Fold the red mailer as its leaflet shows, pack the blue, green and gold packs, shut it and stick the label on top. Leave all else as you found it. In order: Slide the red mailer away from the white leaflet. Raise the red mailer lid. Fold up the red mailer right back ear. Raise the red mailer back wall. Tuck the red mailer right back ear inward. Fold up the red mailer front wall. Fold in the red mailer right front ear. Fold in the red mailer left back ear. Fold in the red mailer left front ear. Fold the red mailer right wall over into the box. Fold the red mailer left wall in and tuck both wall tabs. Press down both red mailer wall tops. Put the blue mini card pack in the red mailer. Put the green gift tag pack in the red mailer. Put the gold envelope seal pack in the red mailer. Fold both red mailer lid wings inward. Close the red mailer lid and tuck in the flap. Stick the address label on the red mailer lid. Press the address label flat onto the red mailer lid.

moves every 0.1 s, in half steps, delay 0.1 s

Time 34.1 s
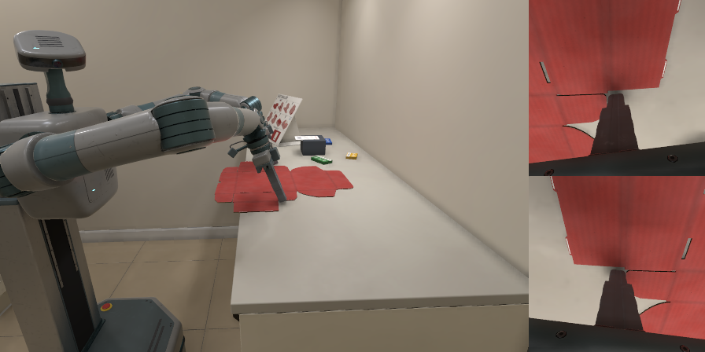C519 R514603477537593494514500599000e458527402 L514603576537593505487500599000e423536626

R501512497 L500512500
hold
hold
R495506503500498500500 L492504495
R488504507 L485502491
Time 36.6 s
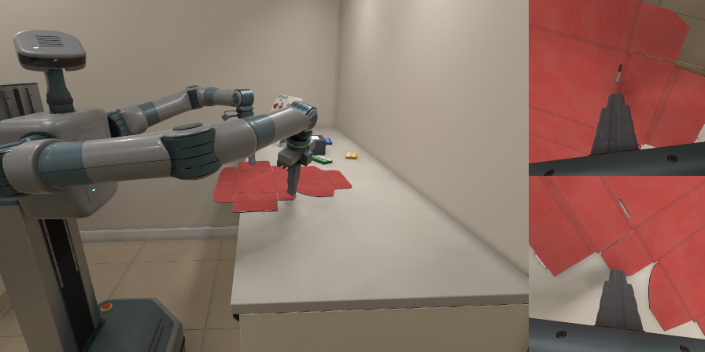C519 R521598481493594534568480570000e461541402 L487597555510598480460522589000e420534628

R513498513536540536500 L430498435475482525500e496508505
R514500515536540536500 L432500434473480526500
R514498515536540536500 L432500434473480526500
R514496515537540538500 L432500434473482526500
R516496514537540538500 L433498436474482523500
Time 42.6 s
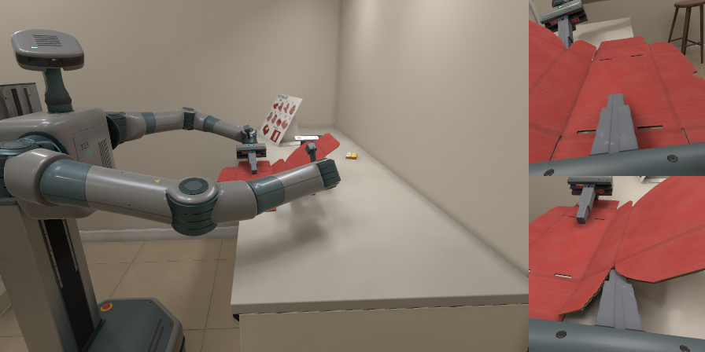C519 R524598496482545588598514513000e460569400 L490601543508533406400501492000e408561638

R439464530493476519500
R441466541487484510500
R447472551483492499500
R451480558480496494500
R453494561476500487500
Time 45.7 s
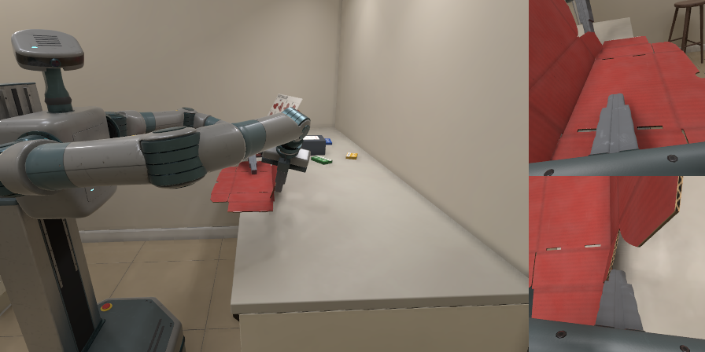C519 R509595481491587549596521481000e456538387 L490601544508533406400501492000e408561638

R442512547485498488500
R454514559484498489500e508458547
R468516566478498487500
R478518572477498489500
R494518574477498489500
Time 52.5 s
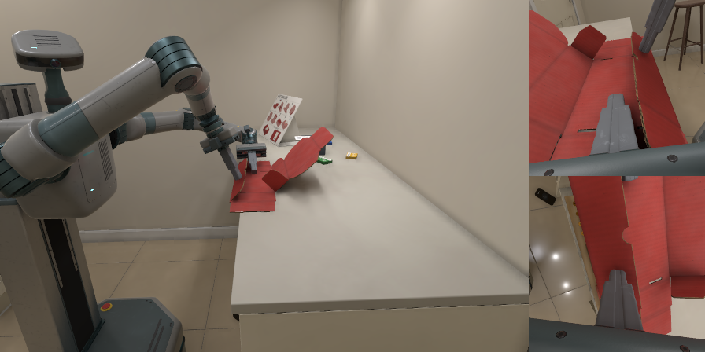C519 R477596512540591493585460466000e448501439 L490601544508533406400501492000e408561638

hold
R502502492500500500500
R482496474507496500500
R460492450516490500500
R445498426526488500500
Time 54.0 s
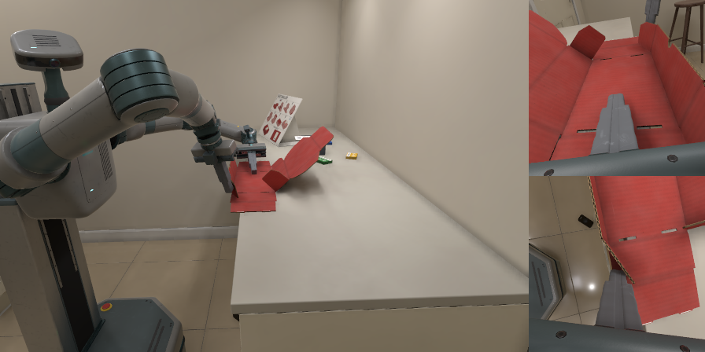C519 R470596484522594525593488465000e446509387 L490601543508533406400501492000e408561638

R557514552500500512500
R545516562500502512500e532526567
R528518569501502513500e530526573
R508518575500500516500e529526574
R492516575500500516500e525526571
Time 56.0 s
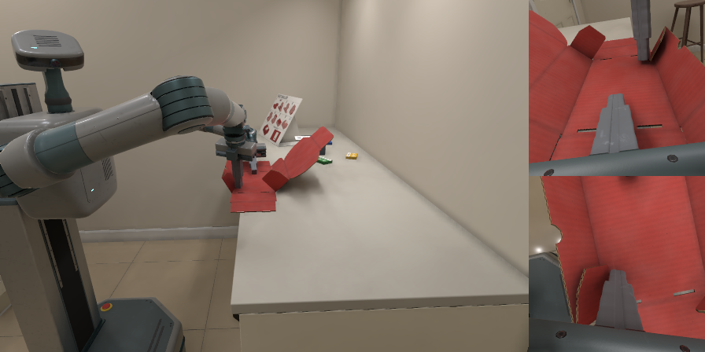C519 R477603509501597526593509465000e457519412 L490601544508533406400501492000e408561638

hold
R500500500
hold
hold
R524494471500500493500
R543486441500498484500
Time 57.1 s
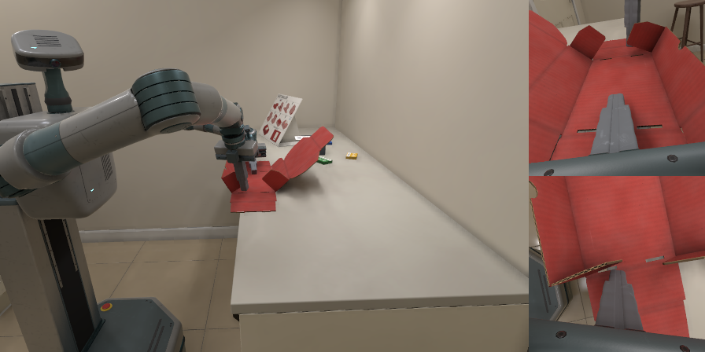C519 R483599493514596526594496465000e452516396 L490601543508533406400501492000e408561638

R528544485e509524495
R509550495e509520504 L496526500
R500546500 L494514506512502504500
R500544500500500500500 L499494529518502506500
L505476558526502508500
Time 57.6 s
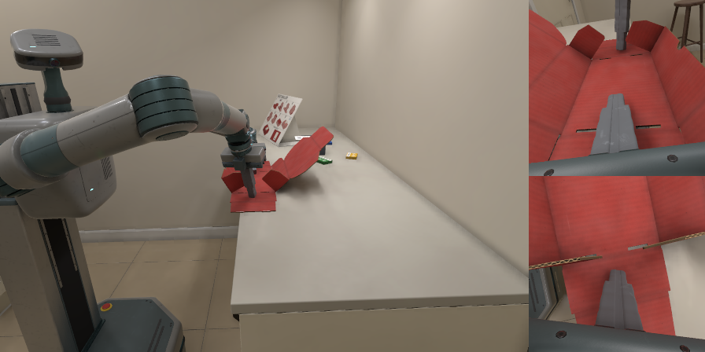C519 R489603489516595526593494465000e453519394 L490601544508534406400501492000e408561638

L510470593536500509500
L514474615541498510500
L530490618545496512500
L549498606545496512500e536448478
L567504586548496513500e565450460
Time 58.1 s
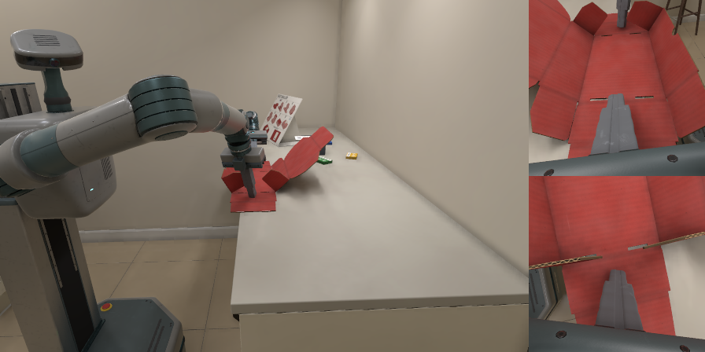C519 R489603489517595526593493465000e453519393 L492597563506556417401496491000e407552639

L579504569548496513500e582450445
L596504547544496511500e601454427
L610502527538496509500
L617500503533498508500
L612498483529498508500
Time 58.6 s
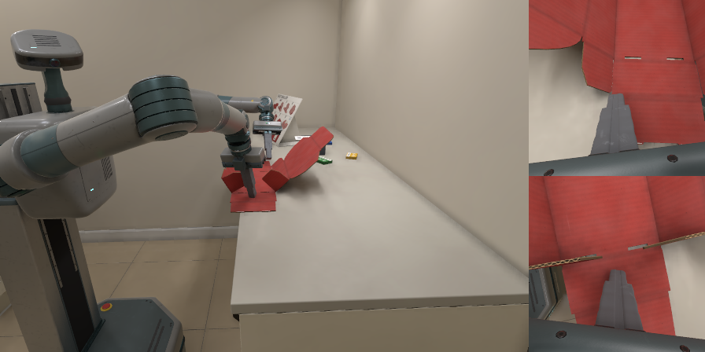C519 R489603489516595526593493465000e453519394 L509597577502579439401491486000e424542627

L572494461520498509500
L524490448512500512500
L471486464506500517500
L439484488504502521500
L423492500504500514500
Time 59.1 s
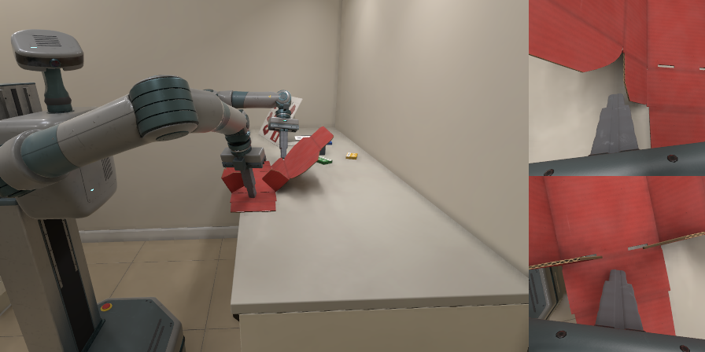C519 R489603489516595526593494465000e453519394 L521596571495587450403485483000e440538610

L418506496507502503500e438484564
L419518482507502493500
L424526464510504489500
L433538447515504491500
L446546430518504491500
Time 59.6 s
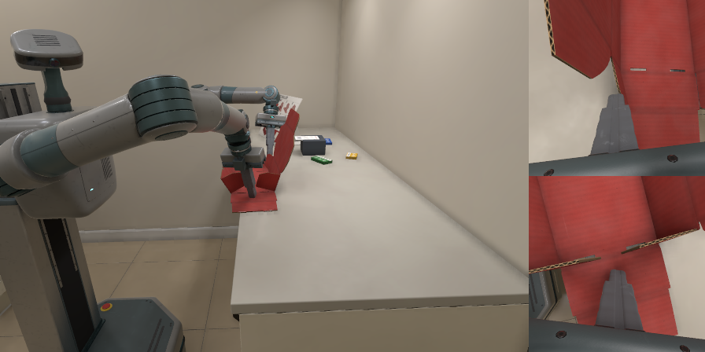C519 R489603489517595526594493465000e453519394 L505592571495589454403485483000e427534623

L466548413522504489500
L477522420522502486500
L487516426522500486500e518468475
L498524419520502487500e533470461
L519526420517502490500e545474451
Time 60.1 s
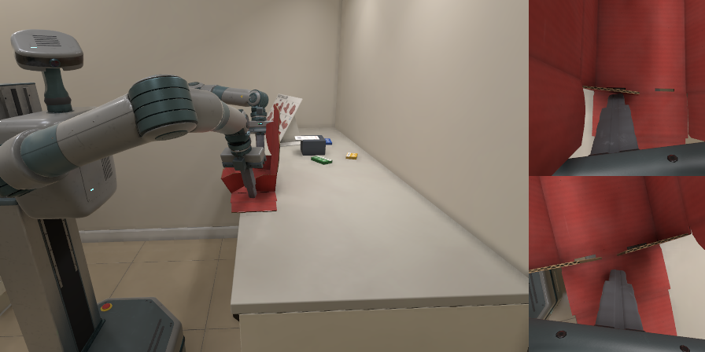C519 R489603489517595526593493465000e453519393 L497597558502594466402496482000e424531624

L532520434510502489500
L528514457505502492500
L517508478
hold
L505502497
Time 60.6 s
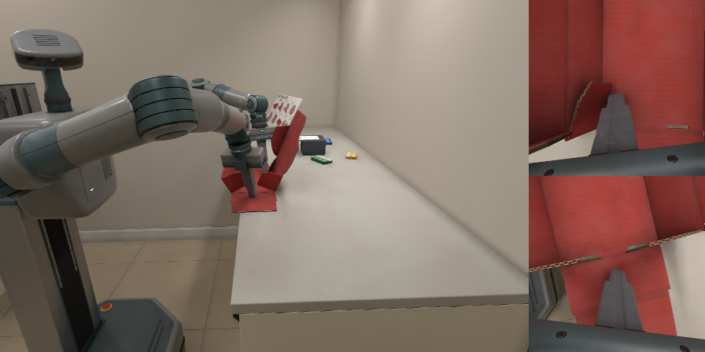C519 R489603489516595526593493465000e453518394 L501602544510596474402505483000e431527617

L505502497
L505502497
L505502497
L505502497
hold
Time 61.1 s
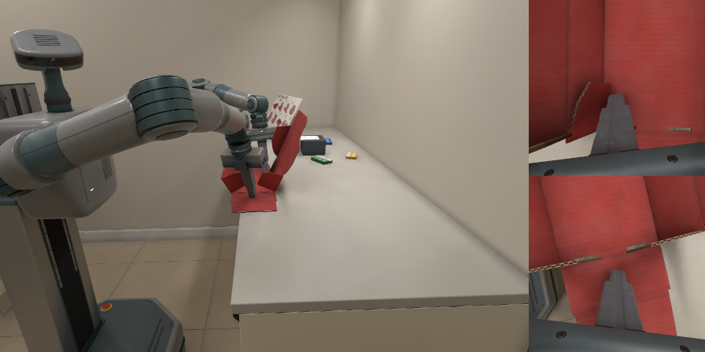C519 R489603489517595526593493465000e453518394 L502602544510596474402505483000e432527616

L505502497
hold
L505502497
hold
hold
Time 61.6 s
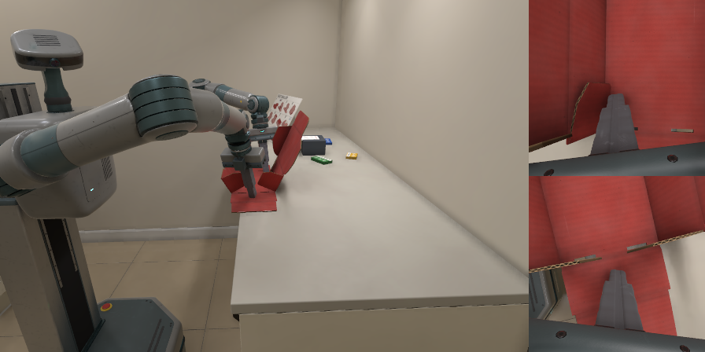C519 R489603489517595526593493465000e453518394 L502602543510596474402505483000e432528616

hold
L477496524500498504500
L453488550497496511500
L454482578489496516500
L471478590483498518500
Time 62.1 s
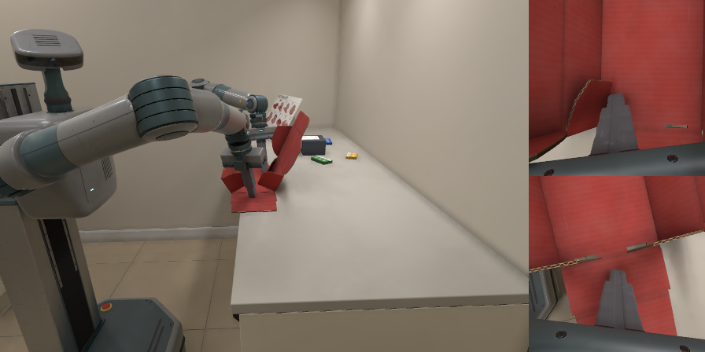C519 R489603489516595526593493465000e453518394 L499601546508596473402503482000e429528619

L481476596479500515500
L474474596481498511500e443520549
L450472587490496504500e424508556
L427468573501492495500
L407466552512484485500
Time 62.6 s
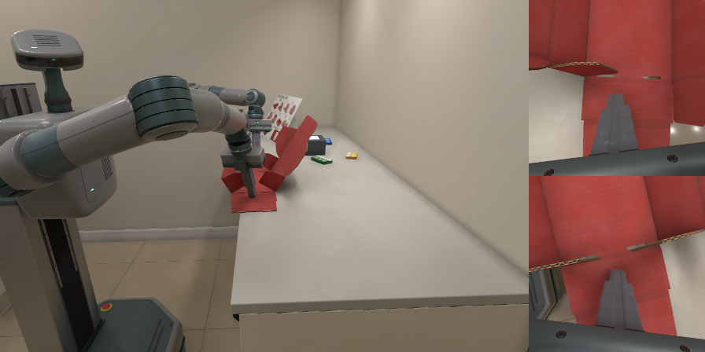C519 R489603489516595526593493465000e453518393 L493596564500592462402492481000e416532631

L397466535518478480500
L394472518519476477500
L392482503517480478500
L398502483510488482500
L412522467505496485500
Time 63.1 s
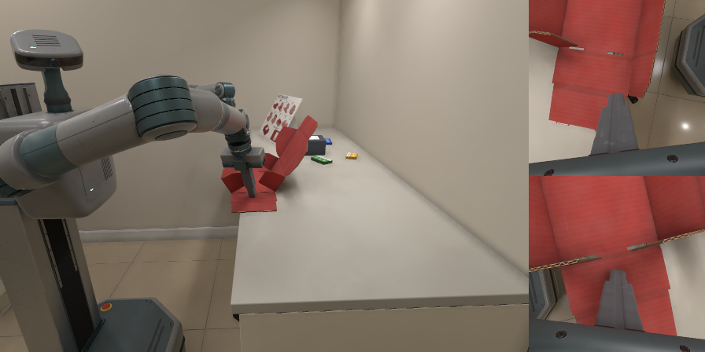C519 R489603489517595526593493465000e453519394 L472589574517594471406507468000e391536644

L459534464
L510536470e519492493
L552528482499500505500
L573520488499500510500
L581528483498500513500
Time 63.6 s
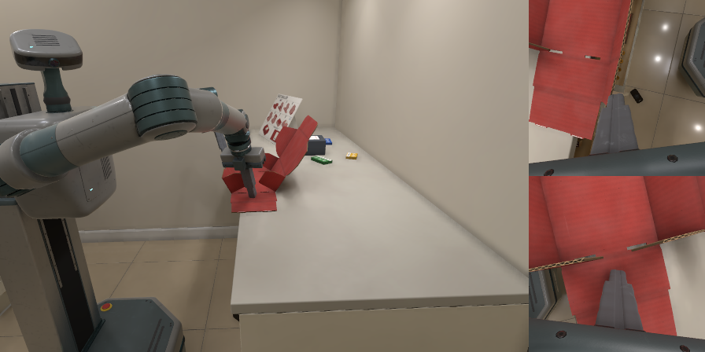C519 R489603489517595525593493465000e453519394 L462593569526593475408516465000e387538646

L581538472500500516500
L572518461500500512500
L559512447500500512500
L546514437500498512500e583470447
L533516431499498514500e579470445
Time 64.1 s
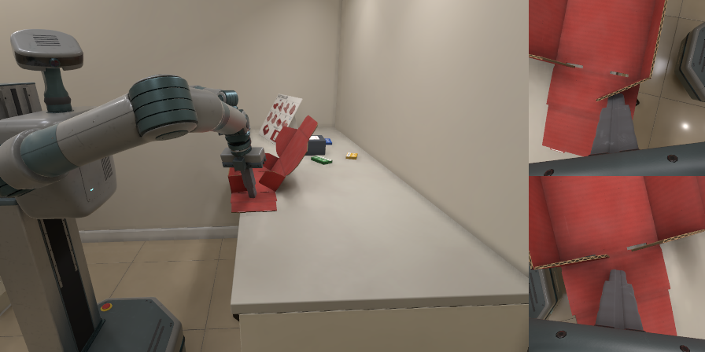C519 R489603489517595526593493465000e453518394 L477598562516595475407507465000e405532637

L512518424500500516500
L494516424499500517500
L477516432498500515500
L469512449498500513500
L474510469499500510500
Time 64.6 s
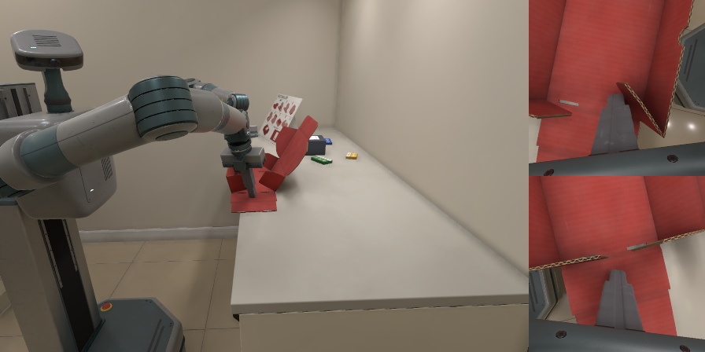C519 R489603489516595526593493465000e453519394 L480601547505597475407495464000e420527627

L485506483
hold
hold
L499500498
hold
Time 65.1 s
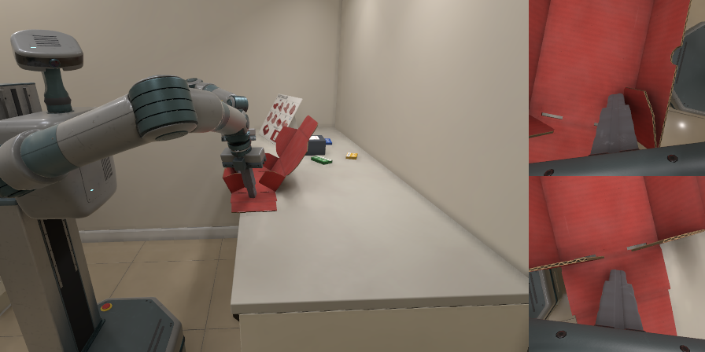C519 R489603489517595526593493465000e453519394 L476602543501597474407491464000e422527625

L499500498
L499502498
hold
L499502498
hold
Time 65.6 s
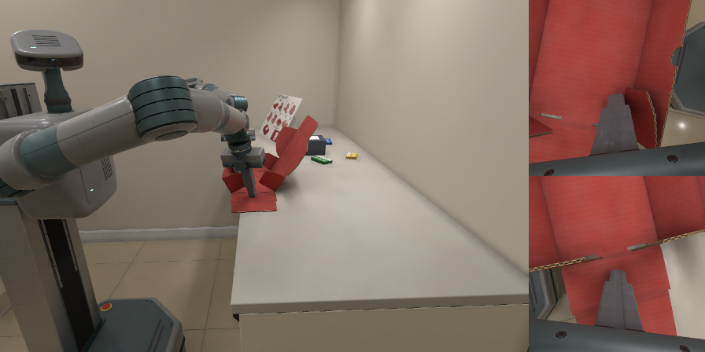C519 R489603489517595526593493465000e453519394 L476602543501597474407491464000e422527625

L499500498
hold
hold
hold
hold
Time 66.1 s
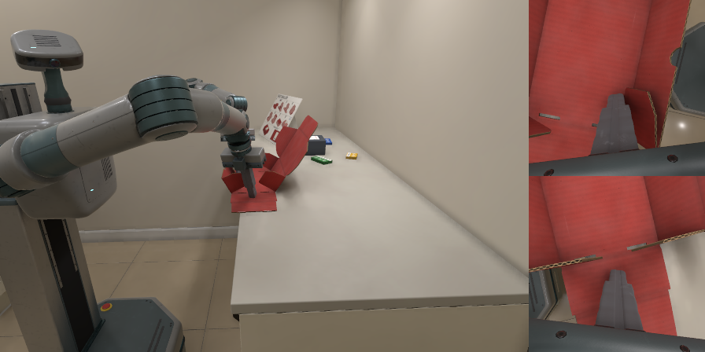C519 R489603489517595526593493465000e453519394 L475602542501597474407491464000e422527625

L502502499
L502504499
hold
hold
L503502501
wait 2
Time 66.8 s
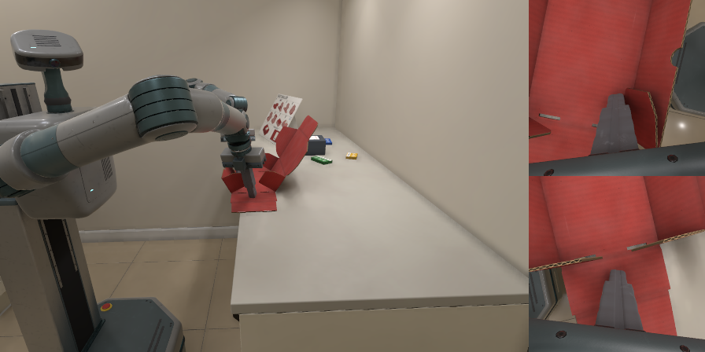C519 R489603489517595526593493465000e453519394 L475602542501597474407491464000e422527625

hold
L522494531500500493500
L539486563501500486500
L535478591501498478500e435514551
R498540501 L516476598500498477500e420512556
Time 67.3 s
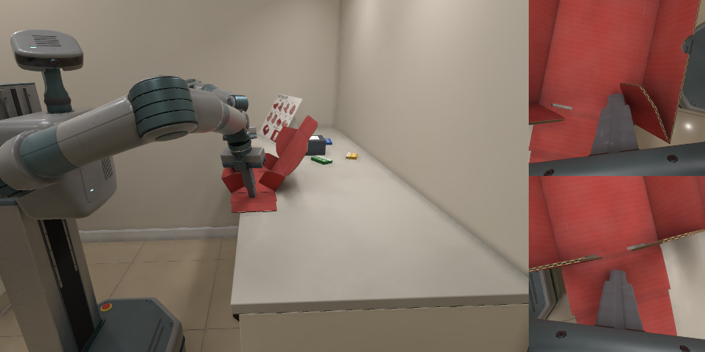C519 R489603489516595526593493465000e453519394 L479601549506596474407496464000e420528627

R497520499499498503500 L501472586501500483500e425512550
R498500497 L500466568501500490500e444506534
R493484488504502507500 L503462547
R485470476510512508500 L504458533502502499516
R478464464515524512500 L505458516504504500500
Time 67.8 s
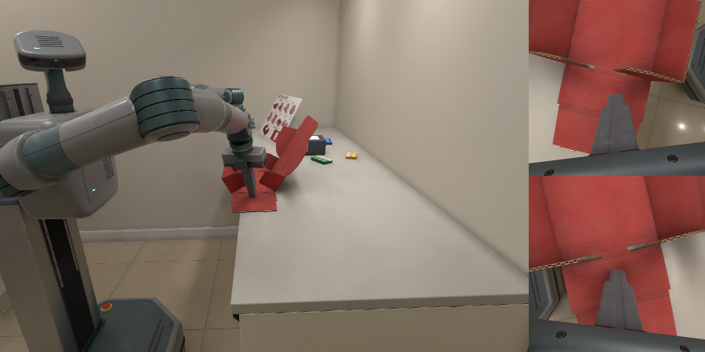C519 R489603488514596526593496465000e453518393 L481595565515595474407505464000e406530637

R472468458518532517500 L506462499507508500531
R473476456519536519500 L508468490510508501500
R473480456520538521500 L512470488510510501515
R473482456520538521500 L512470488511510503500
R471482457520538521500 L511468487508510502515
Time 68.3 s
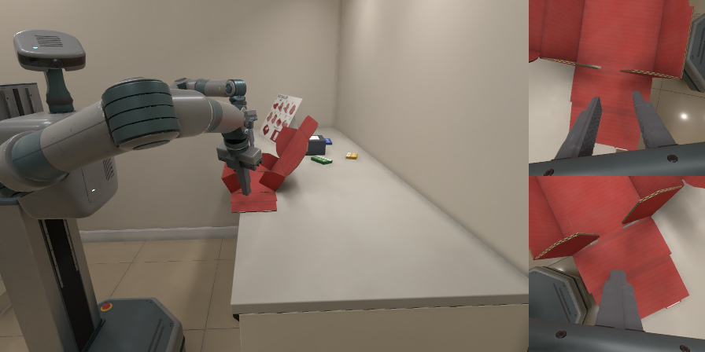C519 R484596479510593536581513443000e447519379 L483587565513597478405506470046e408526634

R472484458520538521500e465508435 L511468487509510504500
R473488463520538521500 L509468488508510502515
R474494469519538519500 L511468487510510501500
R474504476519538519500 L509470488510510501509
R472510482520538521500 L511478484511512503500
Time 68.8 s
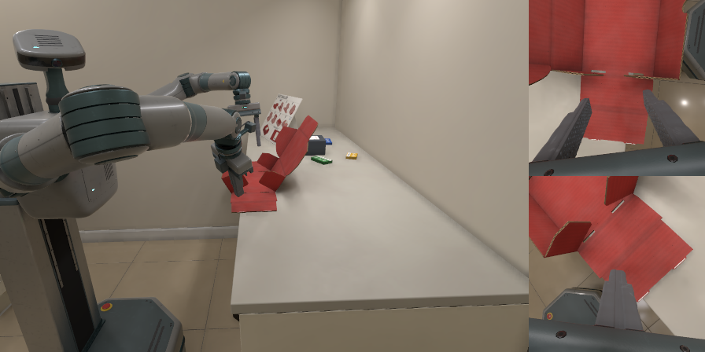C519 R478594471508588547559534426000e439520365 L486580563510598484403506477085e413521629

R474512485520538521500 L510486482511512503505
R474510485520538521500 L511496479511514503500
R474510485520538521500 L508502479514514503506
R473510483520538521500 L508506479514514503500
R475510482519538519500 L509506476514514503505
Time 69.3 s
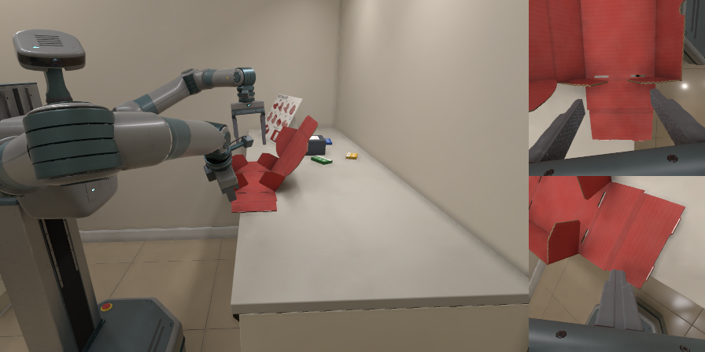C519 R473596468510582557529552420000e433524355 L488578559507599492401506488096e420517623

R475510482519538519500e469512465 L510506478514514503500e535482458
R477508486519534519500e470512467 L508504479511514503500
R482504490513524513500 L505502485508510502500
R490502495507512507500
hold
